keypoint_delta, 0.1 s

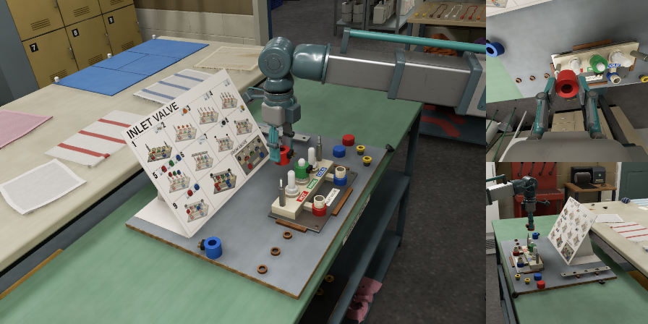R 44 521 843, 0 100 0, 65 0 76, 37. Camera 709, -5 54 84, 100 9 0

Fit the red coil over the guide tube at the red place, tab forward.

R521517513503500505498500495
